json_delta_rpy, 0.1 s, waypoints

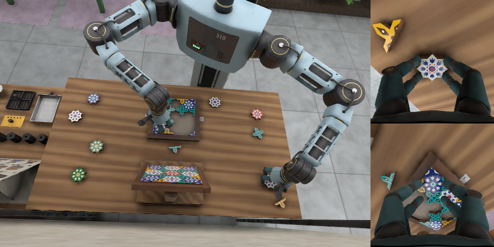R 415 -61 68, -2 0 -100, -41 -91 0, 37, tips 19 -26 131, 19 27 131, -19 26 131, -19 -26 131. L 406 478 17, 0 0 -100, -3 -100 0, 39, tips 19 27 131, 19 -28 131, -19 -28 131, -19 27 131. Base. Camera 733 147 897, -41 -12 -91, -44 89 8

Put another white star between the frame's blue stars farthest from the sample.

{"right": {"position": {"x": 24.6, "y": 6.7, "z": 20.0}, "rotation": {"roll": 2.8, "pitch": 5.6, "yaw": -25.1}, "grip": 0.24, "thumb": {"thumb_x": 0.0, "thumb_y": 3.8, "thumb_z": -0.8}, "index": {"index_x": 0.0, "index_y": -5.0, "index_z": 0.0}, "middle": {"middle_x": 0.0, "middle_y": -5.3, "middle_z": -0.4}, "ring": {"ring_x": 0.0, "ring_y": 6.0, "ring_z": -0.5}}, "left": {"position": {"x": -4.5, "y": -13.4, "z": 30.0}, "rotation": {"roll": -0.1, "pitch": -0.4, "yaw": 0.0}, "grip": 0.22, "thumb": {"thumb_x": 0.0, "thumb_y": -9.8, "thumb_z": -2.3}, "index": {"index_x": 0.0, "index_y": 16.6, "index_z": -4.6}, "middle": {"middle_x": 0.0, "middle_y": 16.4, "middle_z": -4.2}, "ring": {"ring_x": 0.0, "ring_y": -15.6, "ring_z": -4.2}}, "base": {"forward": 0.0, "left": -0.1, "turn_left": 0.0}}
